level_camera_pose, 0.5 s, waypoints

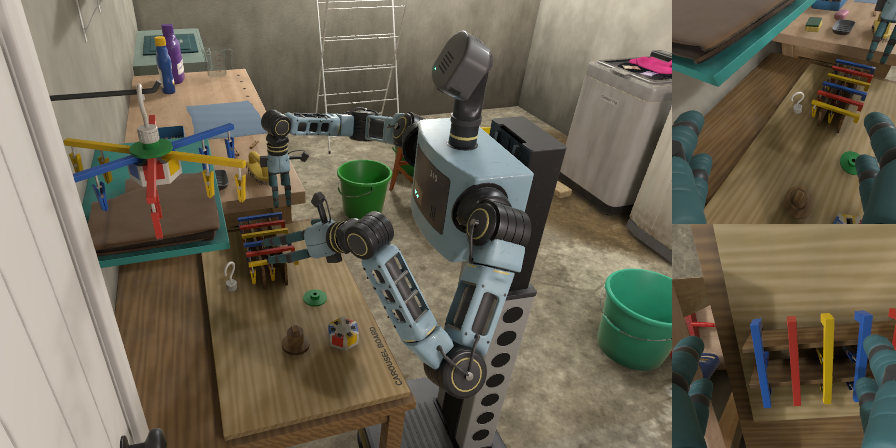R -161 773 1366, 0 100 0, 21 -1 -98, 112, tips 19 -66 131, 19 66 131, -19 66 131, -19 -66 131. L -76 615 882, -65 48 60, 71 8 70, 112, tips 19 66 131, 19 -66 131, -19 -66 131, -19 66 131. Base. Camera 1750, 1 54 84, 100 -1 0
R460693592500600500521499402112t500500500i500500500m500500500r500500500 L481654471435548560571508570112t500500500i500500500m500500500r500500500 B500500500

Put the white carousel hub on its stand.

R460693591500600500521500402112 L482653470435547560571508570112 B512480539
